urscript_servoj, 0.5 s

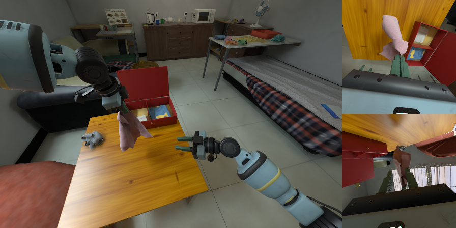R joints 54 34 -40 107 85 -42 -52, 497 -37 763, 27 90 -34, -96 26 -7, 33. L joints -23 145 51 104 105 -58 -17, 565 189 911, 24 -7 -97, 94 25 22, 2. Torso joints 330. Base. Head 0 45. Camera 220 0 1233, 71 0 -71, 0 -100 0
servoj([0.9411, 0.5899, -0.7050, 1.8616, 1.4813, -0.7303, -0.9070]) # right
rq_move(178) # right
servoj([-0.3949, 2.5318, 0.8912, 1.8108, 1.8243, -1.0059, -0.2943]) # left
rq_move(251) # left
set_torso([0.330])
set_base([0.000, 0.000, 0.0000])
set_head([-0.0013, 0.7864])

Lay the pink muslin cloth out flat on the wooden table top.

servoj([0.8612, 0.3317, -0.6210, 1.6287, 1.8252, -0.6782, -1.3675]) # right
rq_move(253) # left
set_base([0.000, 0.000, 0.0003])
set_head([0.0007, 0.7864])
